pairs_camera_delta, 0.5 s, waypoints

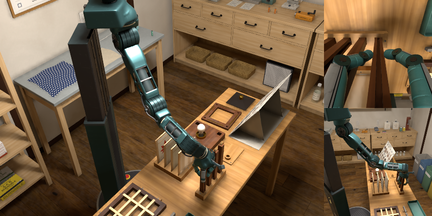R 194 315 1594, 5 77 63, -93 26 -24, 24, tips 0 -19 154, 19 11 153, -17 10 153. Base. Camera 1407, -5 -77 -63

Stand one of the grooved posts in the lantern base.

position x=-1 y=-12 z=-10 rotation rx=-0.1 ry=-0.6 rz=-0.3 grip=-17 thumb thumb_x=+0 thumb_y=+12 thumb_z=-6 index index_x=-13 index_y=-8 index_z=-6 middle middle_x=+12 middle_y=-7 middle_z=-6 | base forward=+0 left=+0 turn_left=+0.1
